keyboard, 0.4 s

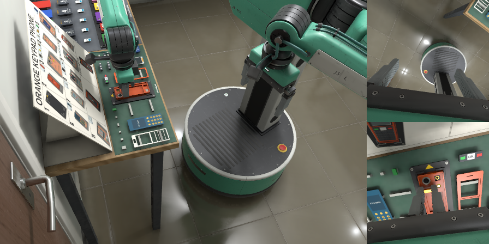R -131 864 747, 0 100 -2, -29 2 96, 14. L 239 642 560, 0 100 0, -61 0 79, 110. Base. Camera 893, 6 81 59, 100 -7 0

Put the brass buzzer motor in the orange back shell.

R> z4
